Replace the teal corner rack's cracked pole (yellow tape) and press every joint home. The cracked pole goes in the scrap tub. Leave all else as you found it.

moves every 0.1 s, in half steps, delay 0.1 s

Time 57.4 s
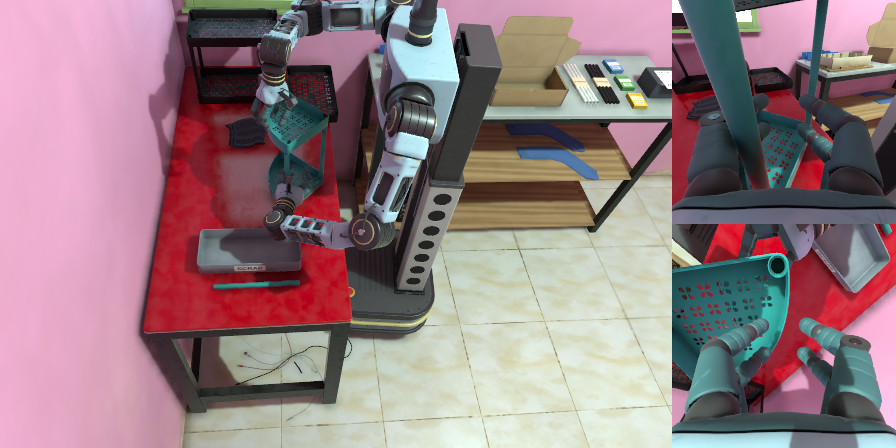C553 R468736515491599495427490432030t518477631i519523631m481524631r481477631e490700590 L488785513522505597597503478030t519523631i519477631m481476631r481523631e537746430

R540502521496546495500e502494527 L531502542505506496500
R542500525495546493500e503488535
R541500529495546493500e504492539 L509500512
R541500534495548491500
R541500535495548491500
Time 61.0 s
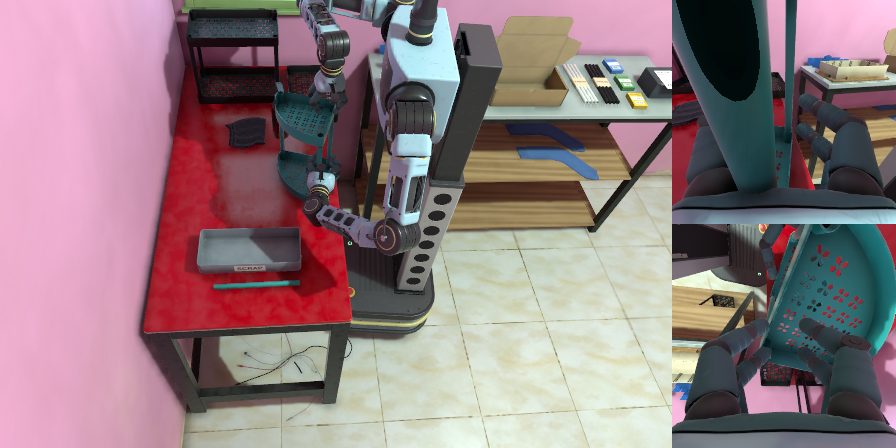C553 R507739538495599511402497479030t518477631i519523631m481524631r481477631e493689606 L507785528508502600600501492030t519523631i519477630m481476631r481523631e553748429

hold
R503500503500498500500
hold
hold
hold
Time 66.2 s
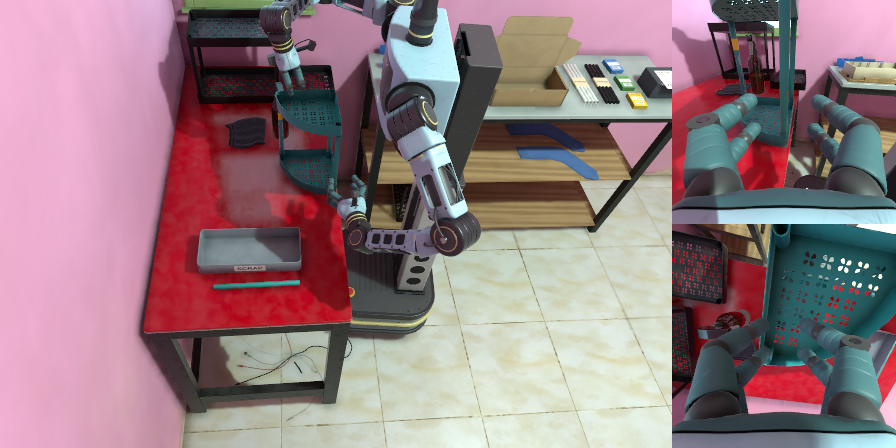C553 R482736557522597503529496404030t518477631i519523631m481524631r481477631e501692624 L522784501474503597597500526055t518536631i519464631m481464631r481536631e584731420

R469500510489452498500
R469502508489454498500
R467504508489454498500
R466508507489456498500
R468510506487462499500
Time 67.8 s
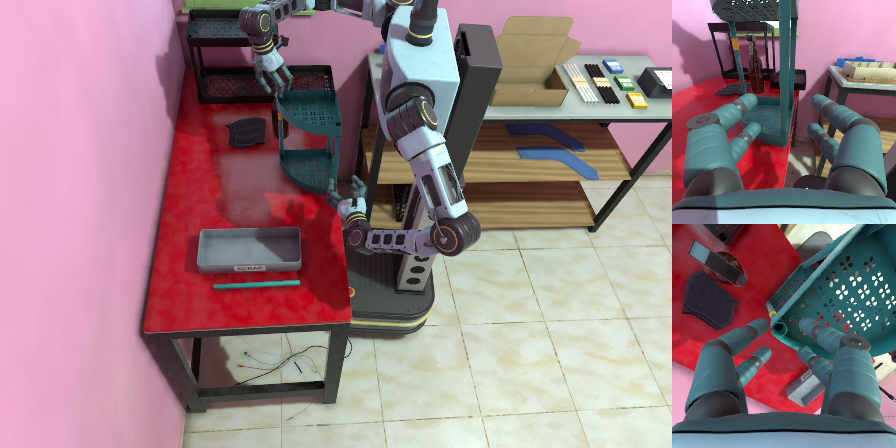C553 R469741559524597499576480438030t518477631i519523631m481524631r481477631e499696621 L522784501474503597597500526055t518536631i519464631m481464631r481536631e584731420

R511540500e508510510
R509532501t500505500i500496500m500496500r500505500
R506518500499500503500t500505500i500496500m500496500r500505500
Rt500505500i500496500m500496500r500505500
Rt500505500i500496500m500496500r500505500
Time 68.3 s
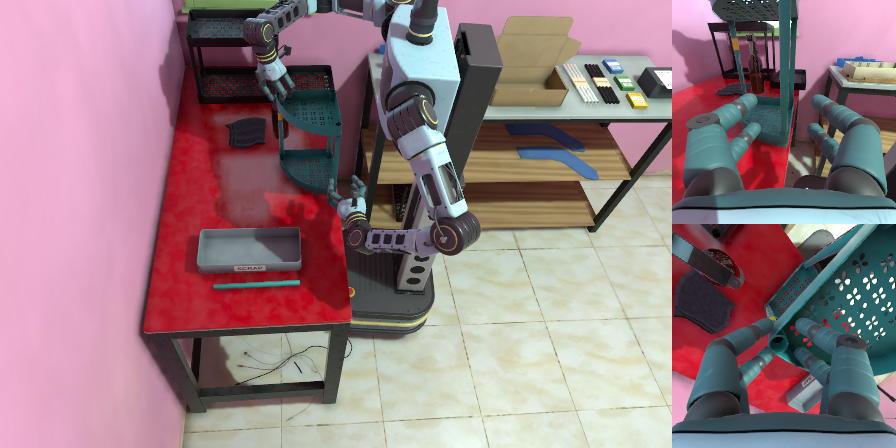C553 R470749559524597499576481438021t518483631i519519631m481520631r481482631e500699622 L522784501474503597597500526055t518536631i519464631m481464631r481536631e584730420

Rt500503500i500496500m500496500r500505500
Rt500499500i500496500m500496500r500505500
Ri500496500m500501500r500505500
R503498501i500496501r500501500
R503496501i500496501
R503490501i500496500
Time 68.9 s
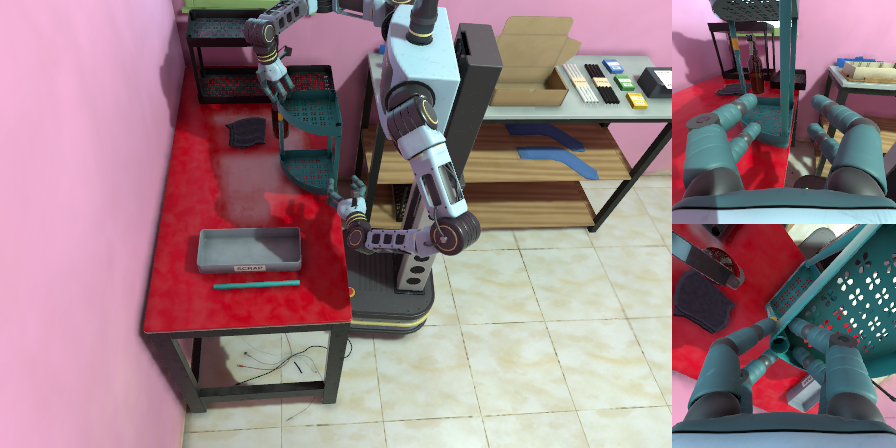C553 R470749559523597499576481438012t518484631i519512631m481518631r481488632e501699623 L522784501474503597597500526055t518536631i519464631m481464631r481536631e584730420

R503482501i500494500
R503474501i500494500
R503466501t500501500i500496500m500499500r500502499
R503466501t500513495i500483491m500481493r500520491
R502470499t500524487i500469477m500465480r500535477
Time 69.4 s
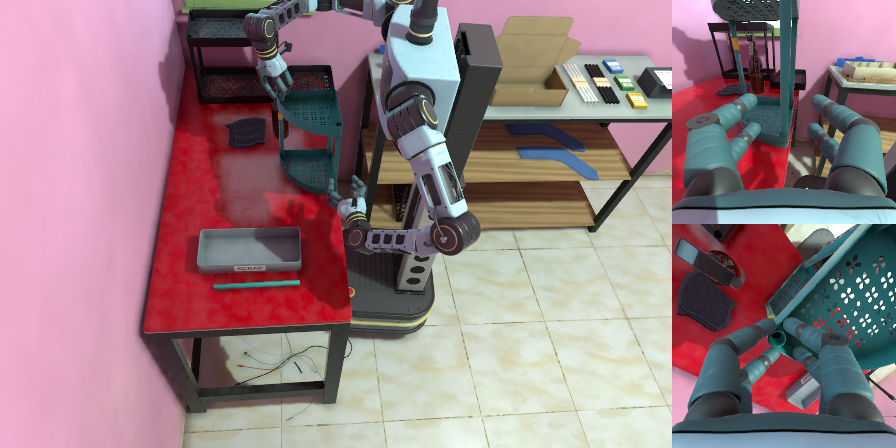C553 R471745559523597499576481438006t518484631i519506632m481518631r481488631e501697623 L522784501474503597597500526055t518536631i519464631m481464631r481536631e584730420

R502482499t500529482i500463465m500458469r500542466
Rt500527483i500465467m500464472r500535470
Rt500495503i500505503m500506503r500493504
Rt500499503i500504503m500502503r500497504
hold
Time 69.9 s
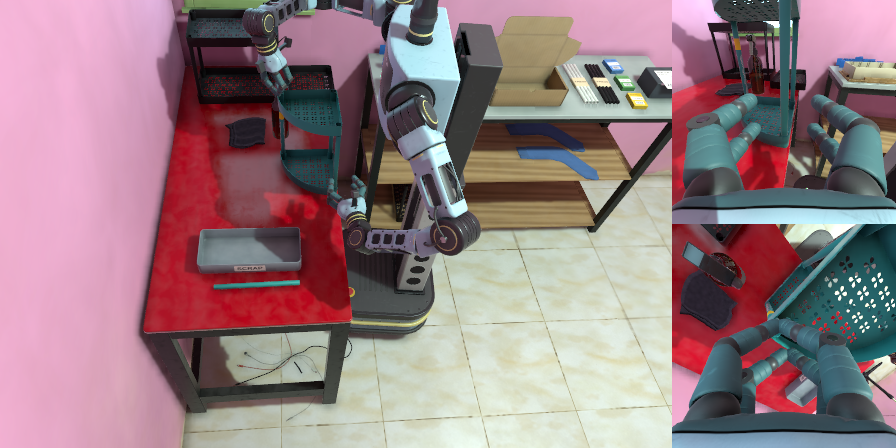C553 R471742559523597499576481438000t518489630i519502629m481509629r481497628e500696622 L522784501474503597597500526055t518536631i519464631m481464631r481536631e584730420

Rt500503501m500499502
Rt500492500i500515501m500508501r500486501
R503498501497502503500t500487499i500519500m500513500r500481500
R503496501491502505500t500487500
R503494503485504510500
R503494503482504513500
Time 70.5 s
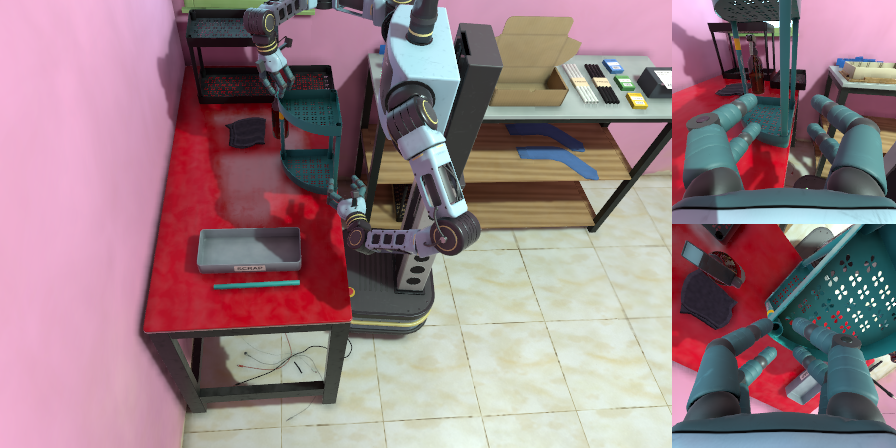C553 R470741559522597497576481438024t518479631i519519631m481520631r481481631e501696623 L522784501474503597597500526055t518536631i519464631m481464631r481536631e584730420

R504494505483504513500
R503494503485504510500
hold
hold
R502498499498500501500
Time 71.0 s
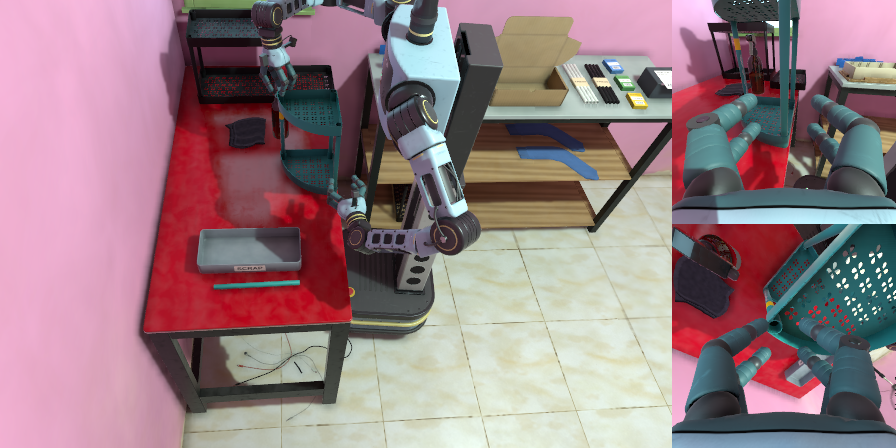C553 R471740559514598485576480438031t518476631i519523631m481524631r481476631e505697629 L522784501474503597597500526055t518536631i519464631m481464631r481536631e584730420

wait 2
R503500501
R503502503
R502506506
R501514513
R501524515
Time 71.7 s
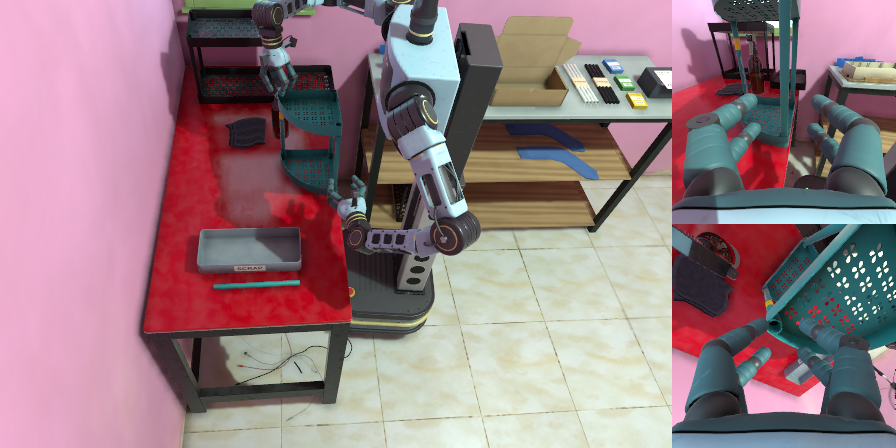C553 R471741559514598485576480438031t518476631i519523631m481524631r481476631e506697630 L522784501474503597597500526055t518536631i519464631m481464631r481536631e584730420

R504536509
R505542502
R507538497
R507528497
R506516498
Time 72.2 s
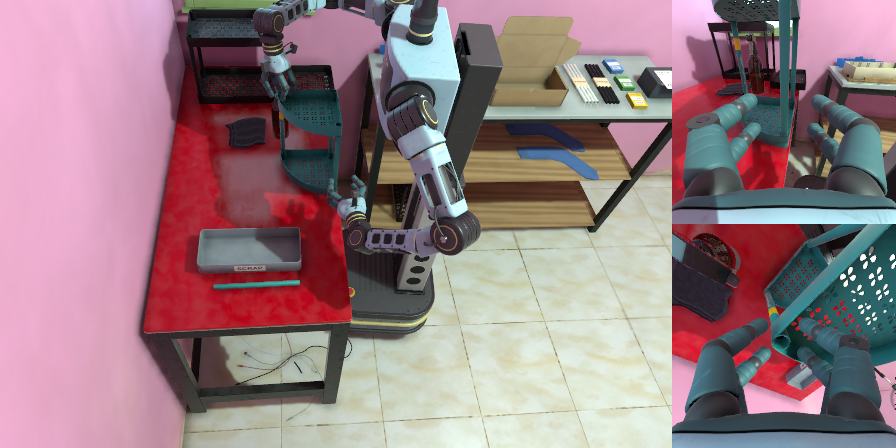C553 R471748561514598485576479438031t518476631i519523631m481524631r481476631e507700631 L522784501474503597597500526055t518536631i519464631m481464631r481536631e584730420

hold
hold
Rt500506499i500495500m500495500r500505500
hold
Rt500506500
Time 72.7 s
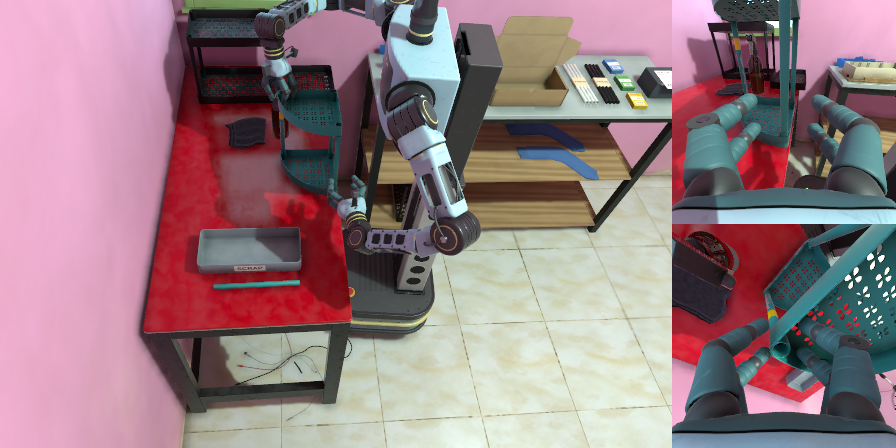C553 R471750560514598485576480438027t518479631i519522631m481522631r481478631e507701631 L522784501474503597597500526055t518536631i519464631m481464631r481536631e584730420

Rt500505500i500495500m500495500r500505500
Rt500504500i500495500m500495500r500505500
Rt500505500
Rt500505500i500495500m500495500r500505500
Rt500502500i500495500m500501500r500505500
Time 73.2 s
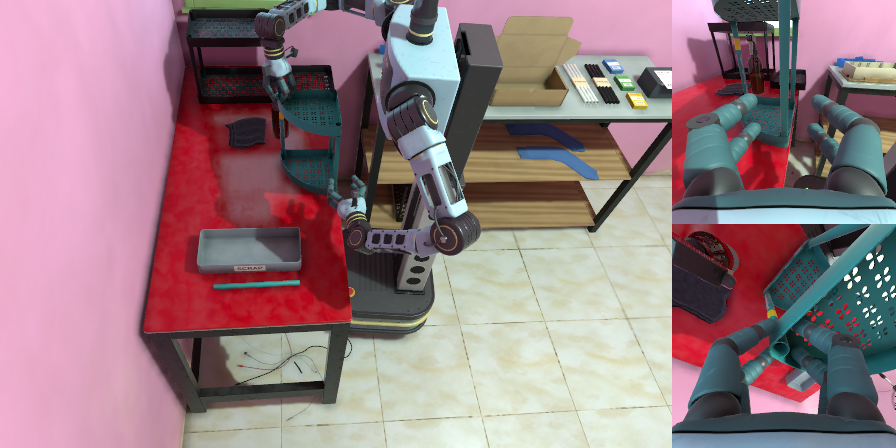C553 R471750560514598485576480438013t518486631i519515631m481516631r481485631e507701631 L522784501474503597597500526055t518536631i519464631m481464631r481536631e584730420

Rt500499500
Ri500495500r500505500
Rt500504499i500496499m500495499r500504499
Rt500516494i500480490m500477491r500520490
Rt500523488i500469480m500466481r500531480
Rt500522487i500468478m500467479r500532478
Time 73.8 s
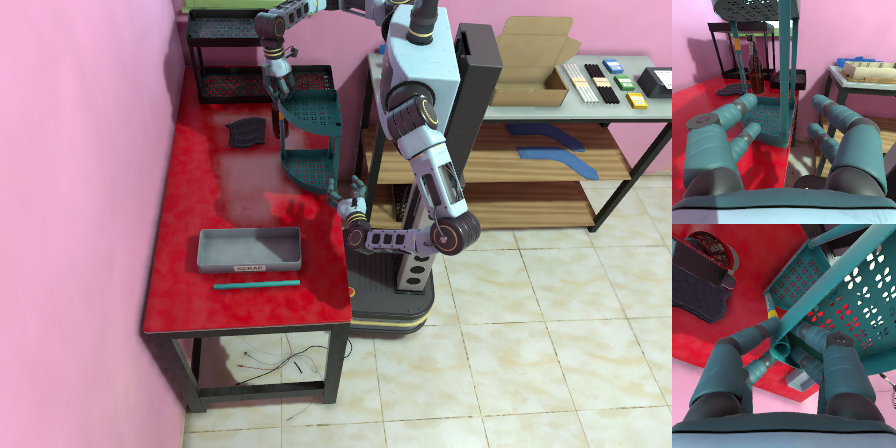C553 R471750560514598485576480438004t518489631i519510631m481514631r481490631e507701631 L522784501474503597597500526055t518536631i519464631m481464631r481536631e584730420

Ri500468477m500468479r500532478
Rt500519489i500469479m500470481r500530480
Rt499519490
R500494500
R501490502
R503486501
R503486501
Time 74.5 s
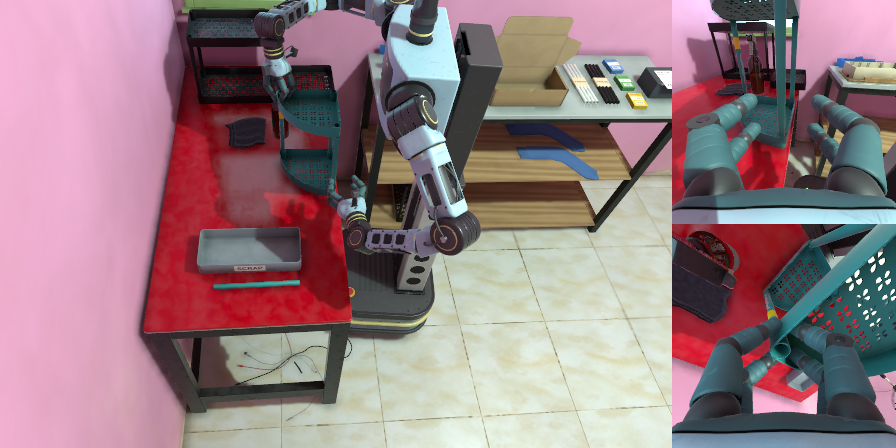C553 R471750560514598485576480438002t519491629i519509630m481512630r481491630e507701631 L522784501474503597597500526055t518536631i519464631m481464631r481536631e584730420

R502484499
R502480499
R502478499
R503478501
Rt499521488i500466476m500467478r500532478
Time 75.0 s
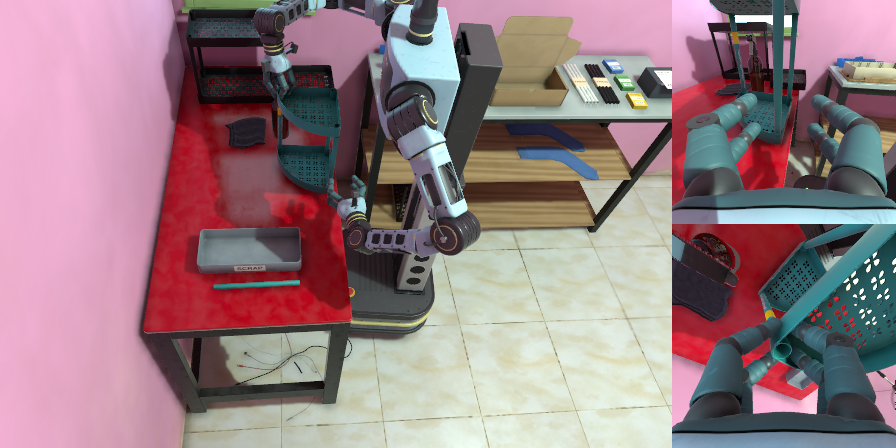C553 R471746560513598485576480438002t519491629i519509630m481512630r481491630e507700631 L522784501474503597597500526055t518536631i519464631m481464631r481536631e584730420

Rt499523486i500463471m500463473r500535473
Rt499526483i500460466m500460469r500538469
Rm500460468r500539468
hold
hold
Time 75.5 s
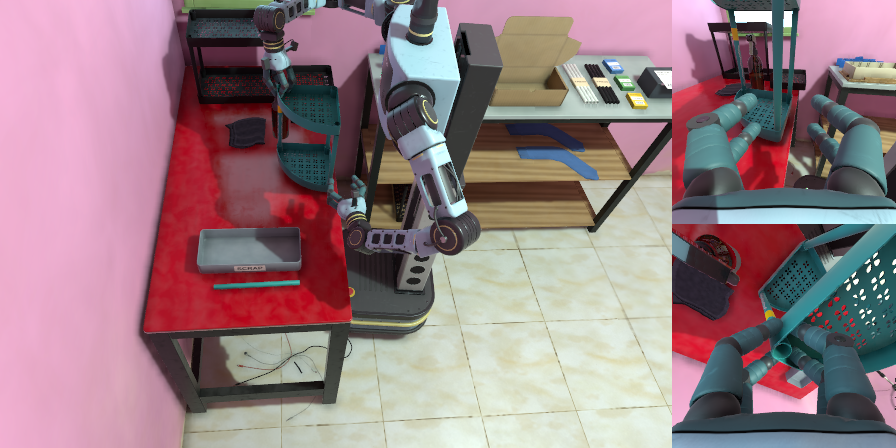C553 R471745560513598485576480438001t519492629i519509630m481512630r481492629e507699631 L522784501474503597597500526055t518536631i519464631m481464631r481536631e584730420

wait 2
R503496501497504499500
R503494501497508499500
R506492504497516499500
R508492505499524498500
R509492507497532499500
R511494506497538497500
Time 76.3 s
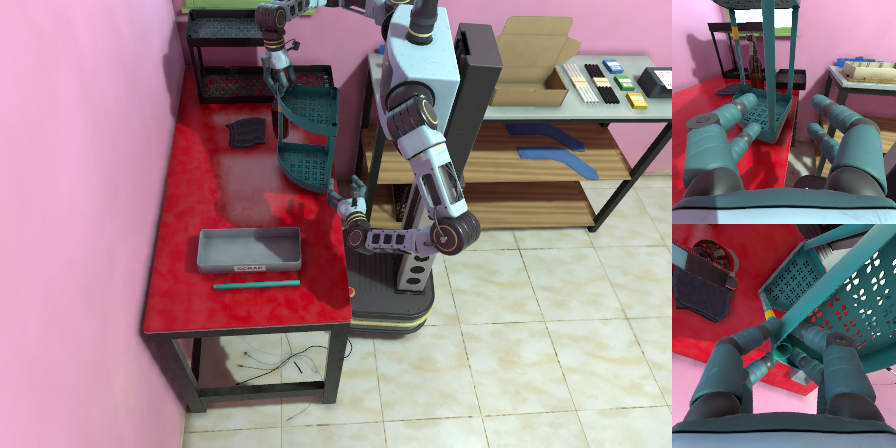C553 R472744561512598483571480433001t519492629i519509630m481512630r481492629e508699632 L522784501474503597597500526055t518536631i519464631m481464631r481536631e584730420

R512496508497544497500e522492524
R512498510497546497500
R512498510497546499500t499525484i501460465m501460468r501538469
R512498510497546499500
R512498510497546499500
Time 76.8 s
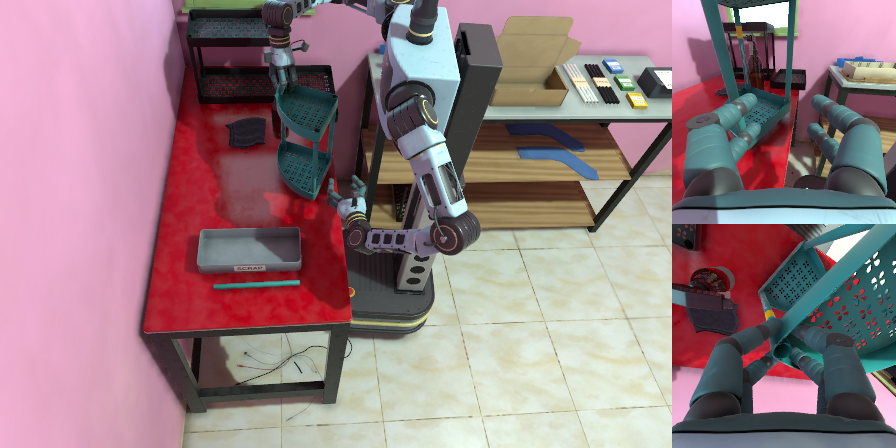C553 R473743562507597479546478414001t519492629i519509630m481512630r481492629e513698637 L522784501474503597597500526055t518536631i519464631m481464631r481536631e584730420

R512498510496548500500
R512498508495548498500
R512500508495546498500
R512500510497546497500
R512500510497546499500
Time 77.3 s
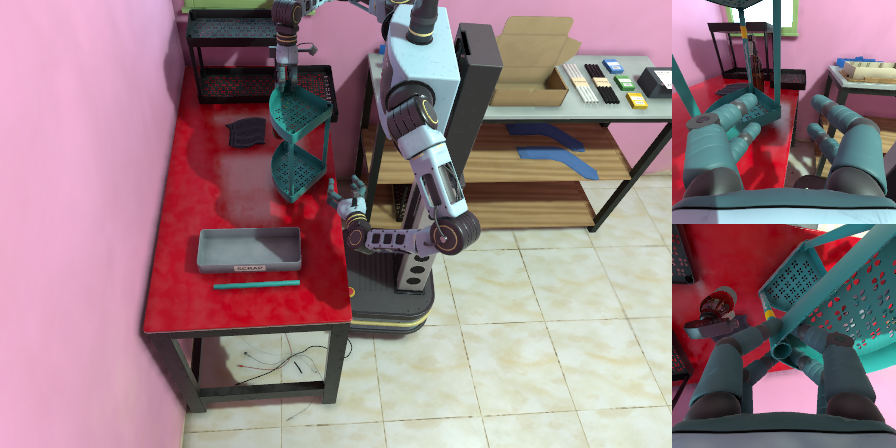C553 R475743564499597476514476404001t519492629i519509630m481511630r481492629e518698641 L522784501474503597597500526055t518536631i519464631m481464631r481536631e584730420

R512498508497546499500
R511500506496542500500
R511504506496536500500t498525485i501460465m501460468r501538470
R508510505497530499500i501460464m501460467r501538469
R508518503498520501500i501460464m501460467r501538469
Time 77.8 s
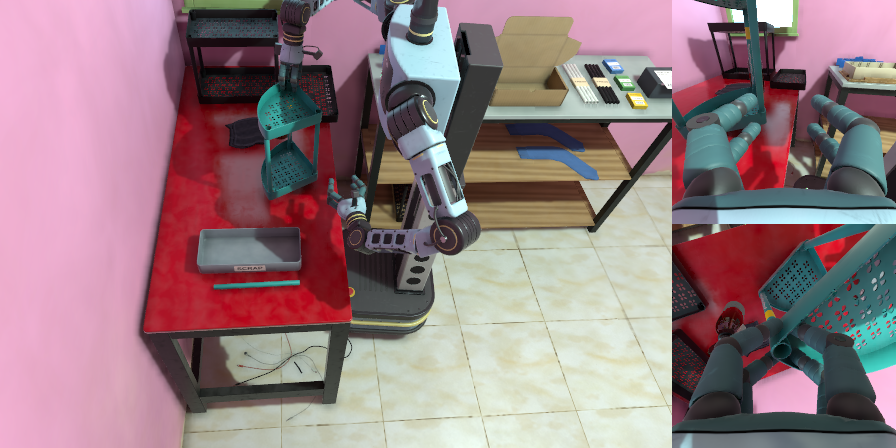C553 R477744566492597476483475405001t519492629i519509630m481511630r481492629e522698644 L522784501474503597597500526055t518536631i519464631m481464631r481536631e584730420

R505524502498512501500i501460464m501460467r501538469
R505524502i501460465m501460467r501538469
R503522501i501460465m501460467r501538469
R503516501i501460465m501460467r501538469
R502512499i501460465m501460467r501538469
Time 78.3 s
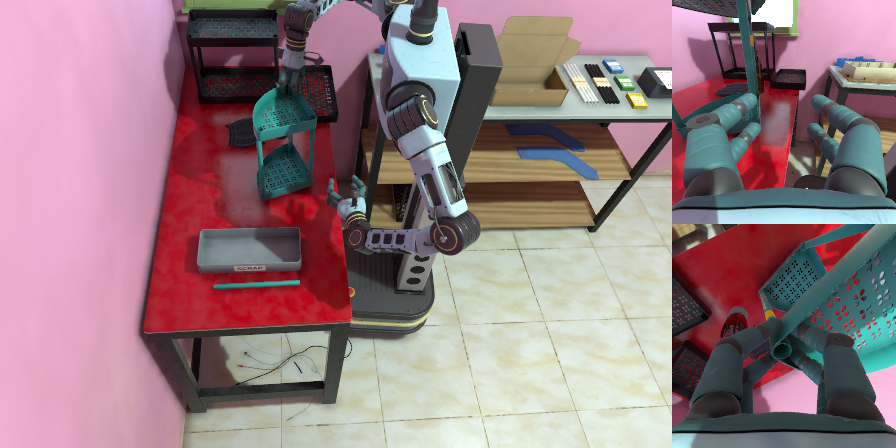C553 R478749567490597476474474407001t519492629i519509630m481511630r481492629e524699645 L522784501474503597597500526055t518536631i519464631m481464631r481536631e584730420

Ri501460465m501460467r501538469
Ri501460465m501460467r501538470
Ri501460465m501460467r502538470
Ri501460465m501460467r502538470
Ri501460465m502460467r502538470
Ri501460465m502460467r502538470
R503500501500500500500t499513494i501476486m501476487r501522488
Rt500500501i500499500m500501500r500501500
Rt500498500i500502500m500502500r500498500
R502500499t500496500i500504500m500504500r500496500
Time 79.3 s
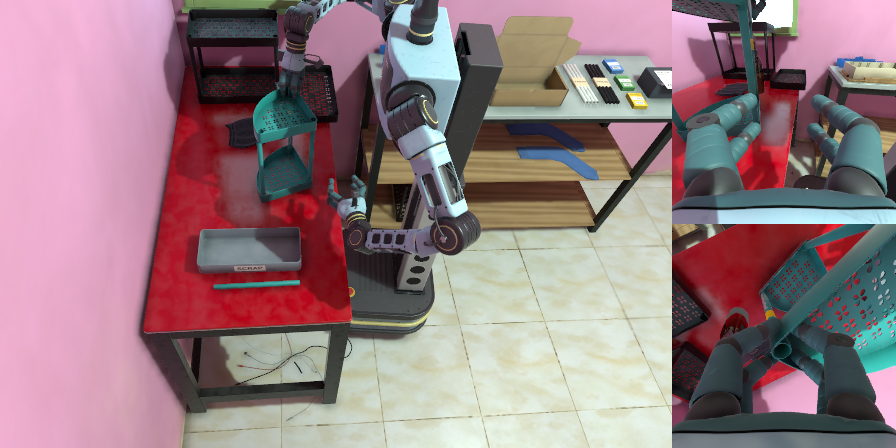C553 R478750567489597477474475407004t519490630i519511631m481513631r481490630e524700645 L522784501474503597597500526055t518536631i519464631m481464631r481536631e584730420

Rt500489500i500511500m500509500r500489500
Rt499486501i500513500m500511500r500486501
Ri500512500m500511500r500487501
Rt499495501i500505500m500504500r500494501
Rt500500501i500501500m500499500
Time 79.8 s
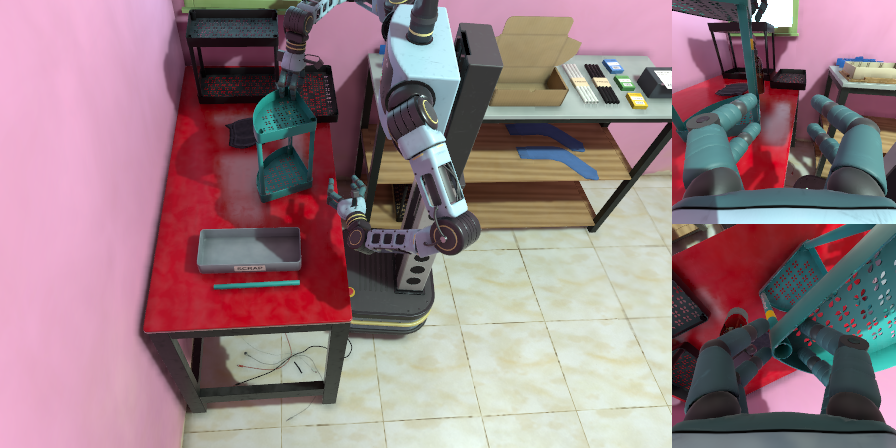C553 R478750567490597476474474407031t519477630i519524631m481525631r481477631e524700645 L522784501474503597597500526055t518536631i519464631m481464631r481536631e584731420

Ri500499500
Rt500501500r500501500
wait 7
R503494501 L499500503500498500500
R503486503 L494500507500496500500
R505474507 L484500519501490502500t500488500i500512500m500512500r500488500
R507460508500502500500 L470500533501484502500
R509452507501508497500 L454502548501474502500t500492500i500508500m500508500r500492500e526540556
